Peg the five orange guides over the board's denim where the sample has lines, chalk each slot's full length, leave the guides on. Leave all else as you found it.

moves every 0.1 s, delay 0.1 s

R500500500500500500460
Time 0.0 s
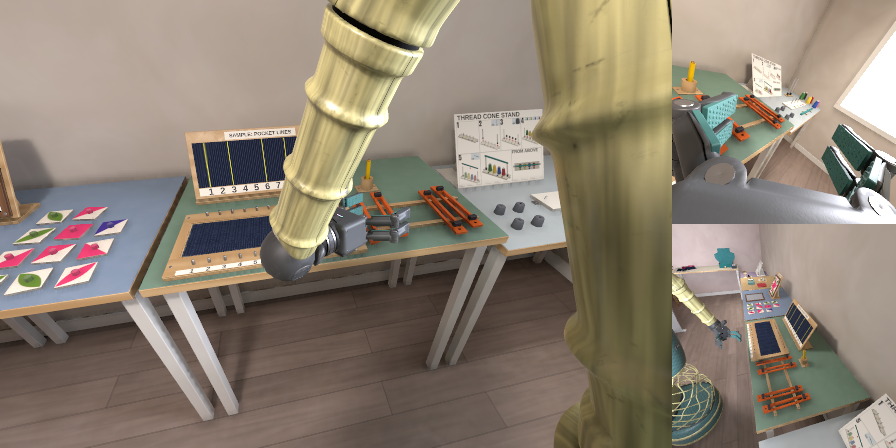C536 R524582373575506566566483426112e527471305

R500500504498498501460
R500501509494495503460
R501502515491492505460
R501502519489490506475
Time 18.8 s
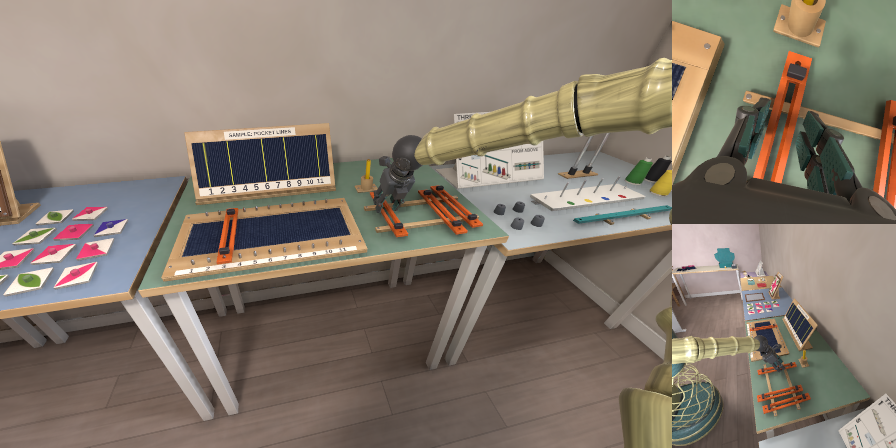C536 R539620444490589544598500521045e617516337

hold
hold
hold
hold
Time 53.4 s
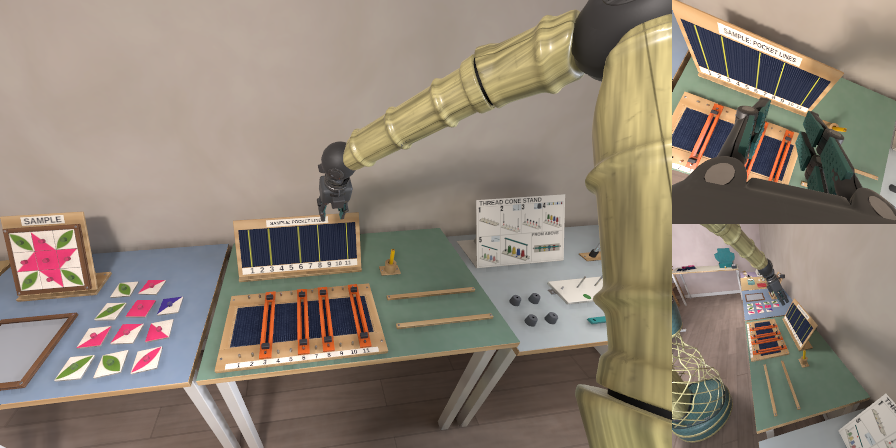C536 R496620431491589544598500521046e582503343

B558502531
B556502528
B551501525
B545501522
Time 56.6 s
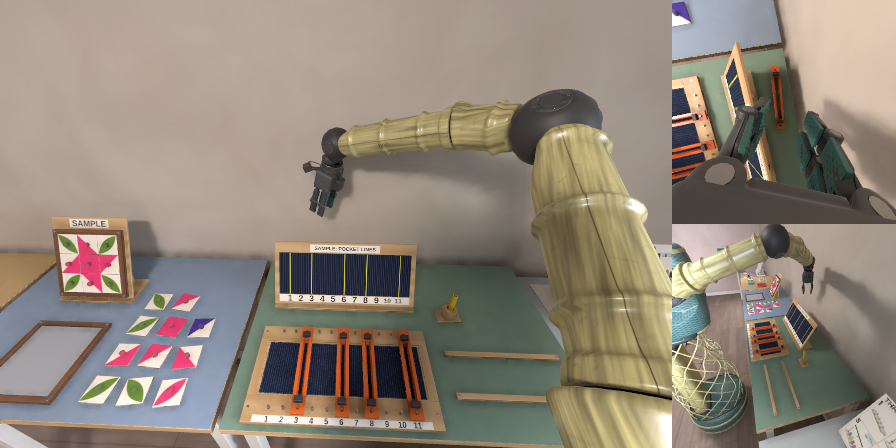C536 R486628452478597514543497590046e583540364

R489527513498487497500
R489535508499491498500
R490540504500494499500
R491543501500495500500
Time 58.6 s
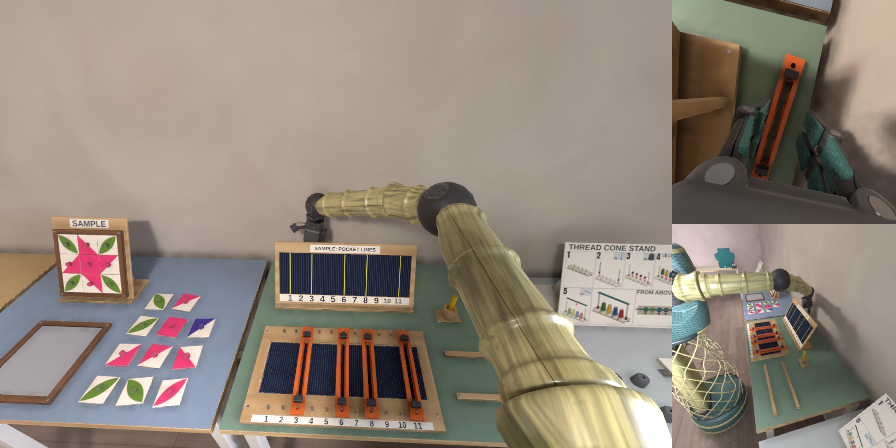C536 R472688457481598503514500599046e557582374

R486523498500501500500
R489522500
R494523499
R497520500
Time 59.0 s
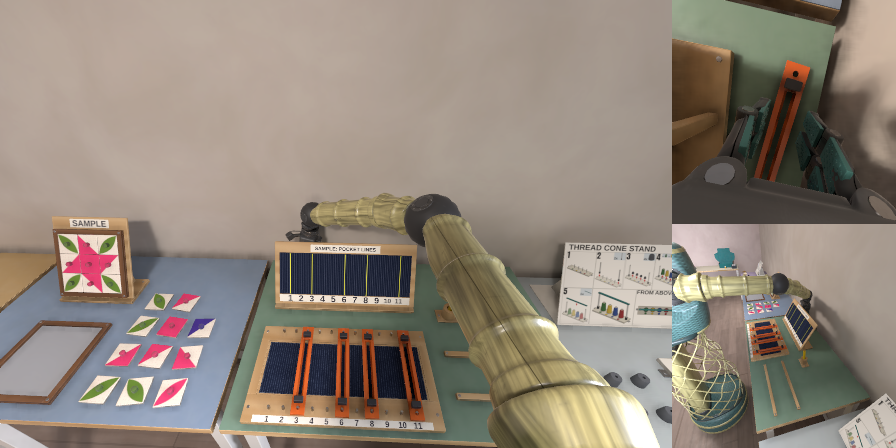C536 R467699457481598503514500599046e550591373

R499517500
R500512500
R500507499
hold
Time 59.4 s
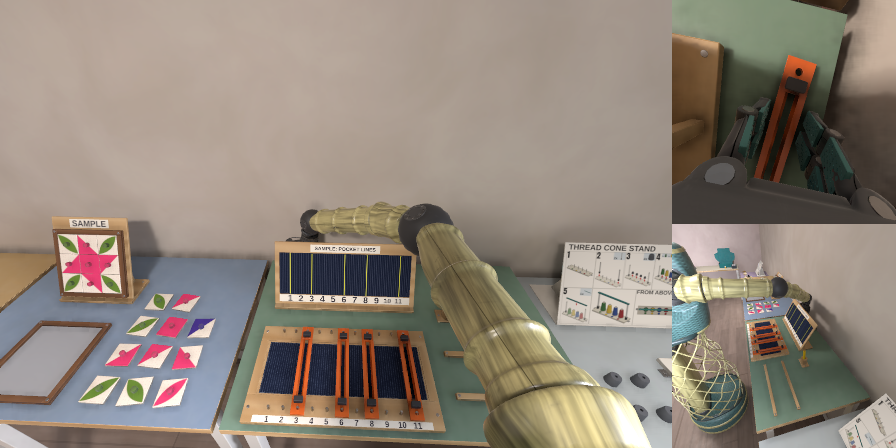C536 R466705457481598503514500599046e549596373

hold
R500499500500500500479
hold
hold
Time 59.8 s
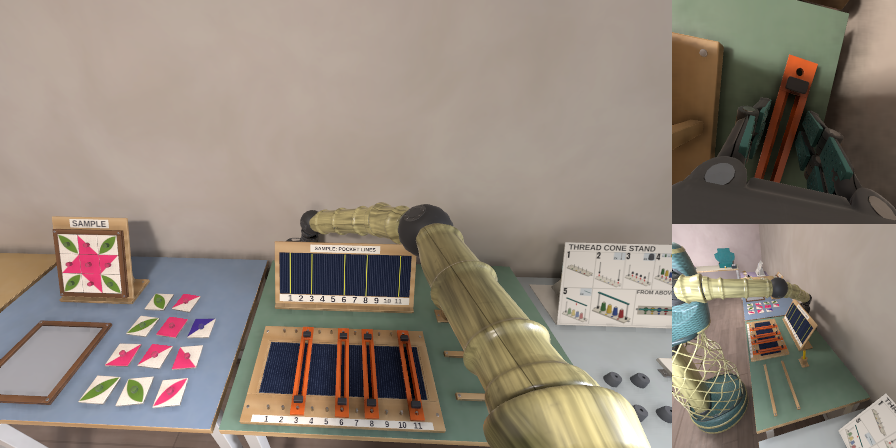C536 R466705457481598503514500599035e549595373

hold
hold
hold
R500487500
R500473500
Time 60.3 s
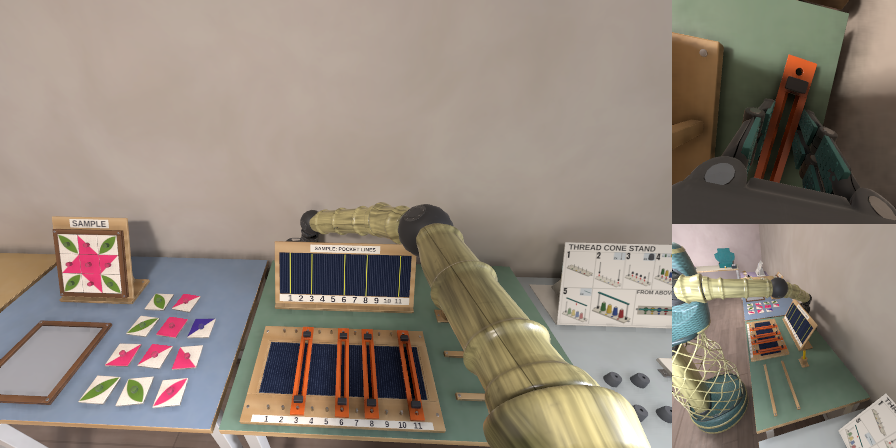C536 R466703456481598503514500599035e549594373

R500462500
R500459499
R501459500
R501460501e505471500
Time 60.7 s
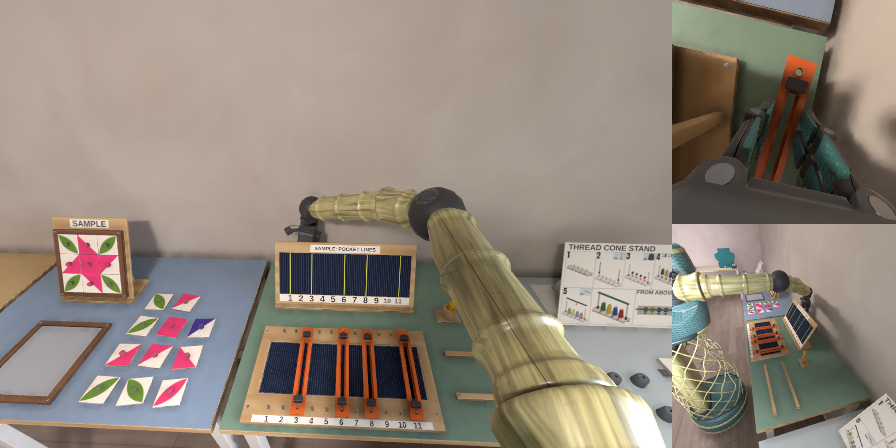C536 R467686457481598503515500599035e554583374

R502459502e505473500
R501458501e507476499
R502459501e508477498
R502460500e506476498
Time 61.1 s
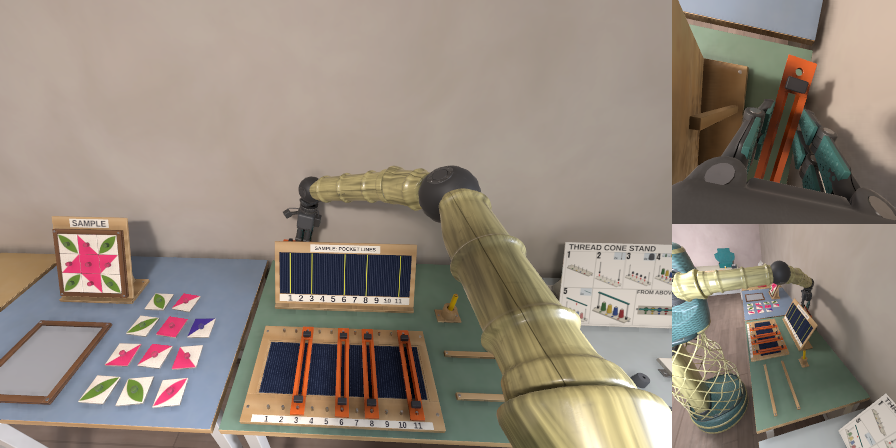C536 R467668457481598503514500599035e557571373

R502459499
R501459497
R500461491
R499462486500501500500
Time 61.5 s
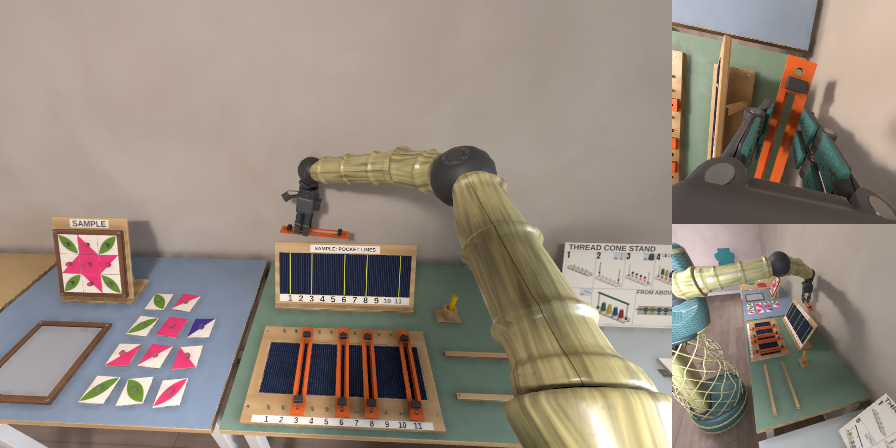C536 R468651456481598503515500599035e561560372

R498469479499505500500
R497476473499509500500
R496485467500513500500
R494492463500516500500
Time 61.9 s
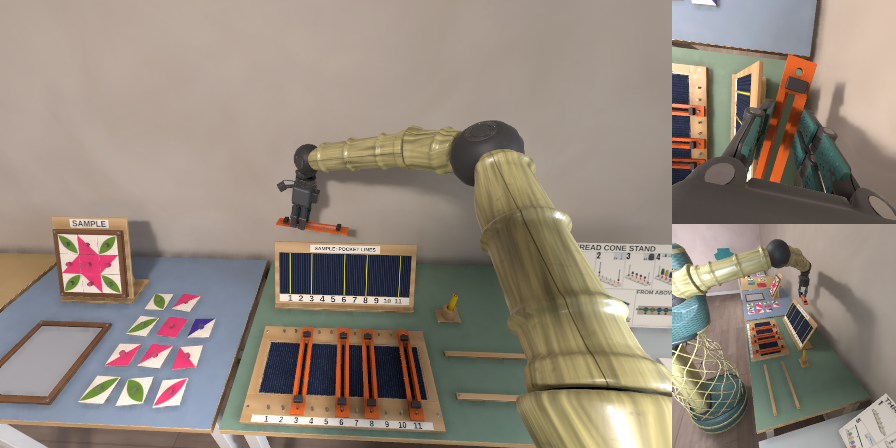C536 R467640444481598506527499596035e568547368

R494500457499518500500e505468489
R493505452499518500500
R492508450499517500500
R492510449499518500500
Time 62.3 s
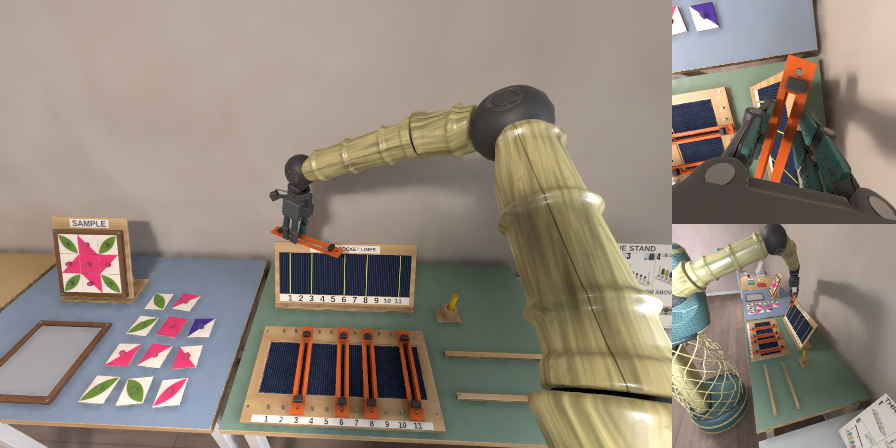C536 R465642424483598511552500585035e569533363

R492513451499518500500
R492516453499518500500
R493519456499518499500
R494521459499518499500e467478490
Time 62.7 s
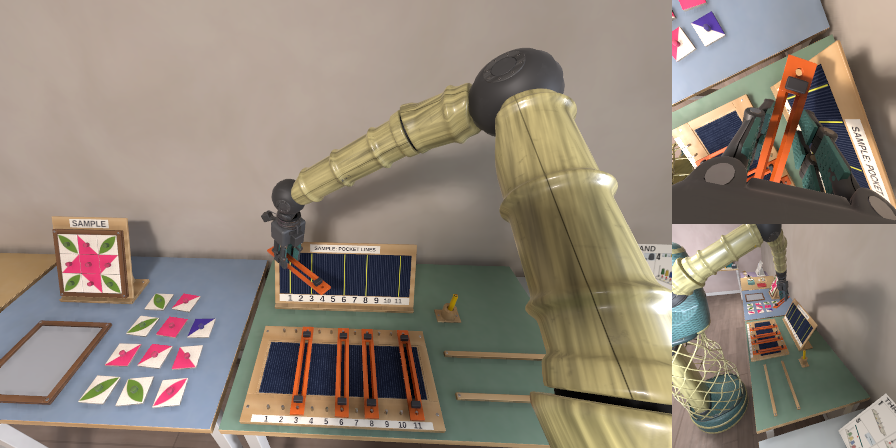C536 R462648406486598514572500570035e564524360

R495524462499518500500
R495527465500518500500
R496531467500518500500
R496532469500518500500
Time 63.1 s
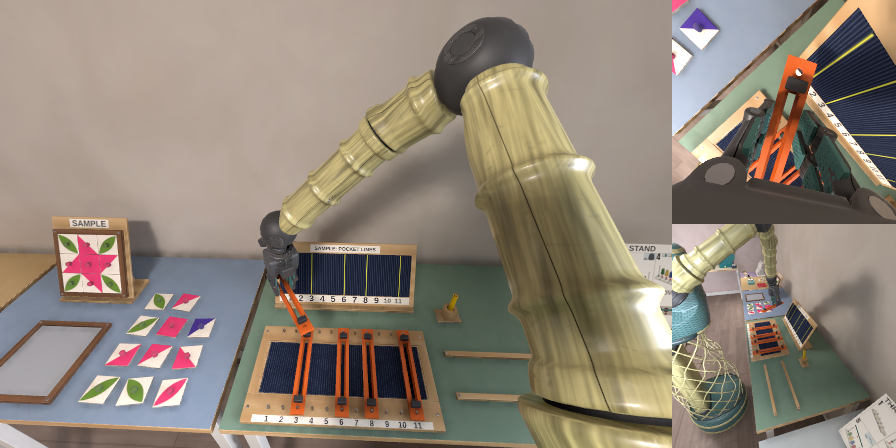C536 R460661388491598518590500545035e543515355

R496535471499518500500e448498491
R497536472499518499500e445503490
R497537473500518499500
R497536474500518500500
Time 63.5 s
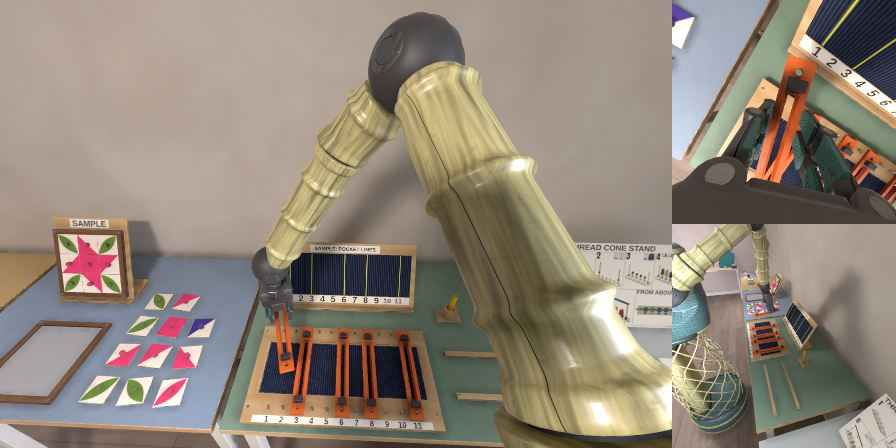C536 R459677376497598519598500518035e518516350

R498531478500516500500e461514494
R499526482500514500500e482519504
R499520488500509500500e492518507
R500518493499505500500
